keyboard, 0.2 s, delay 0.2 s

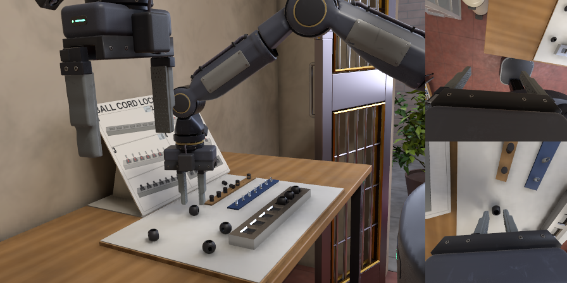R -60 317 903, 0 100 0, 98 0 -21, 31. L -86 72 417, 0 100 0, 45 0 89, 110. Camera 369, -1 20 98, 100 5 0

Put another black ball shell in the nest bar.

R> f3
